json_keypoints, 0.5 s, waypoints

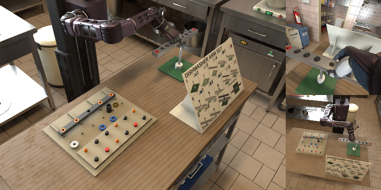R 536 116 213, 10 49 -87, 98 -18 2, 17, tips 12 20 104, 12 62 105, 5 38 53, -8 36 47, -18 35 43. Base. Camera 981 -1005 913, -37 64 -68, 86 51 1
{"arm": {"points": [523.1, 58.0, 317.5, 517.3, 119.6, 213.1, 554.1, 112.8, 213.7], "thumb": [11.9, 20.0, 104.4], "index": [12.0, 62.1, 105.3], "middle": [5.2, 37.9, 52.7], "ring": [-8.4, 35.8, 47.1], "little": [-18.1, 34.6, 42.9]}, "base": [0.0, 0.0, 0.000]}

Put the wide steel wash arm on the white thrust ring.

{"arm": {"points": [541.3, 92.0, 289.1, 543.9, 152.9, 185.2, 565.5, 148.7, 185.6], "thumb": [15.9, 48.8, 93.3], "index": [17.0, 32.9, 94.8], "middle": [5.2, 37.4, 53.4], "ring": [-8.4, 36.0, 46.9], "little": [-17.4, 33.8, 43.5]}, "base": [0.1, 0.3, -0.001]}
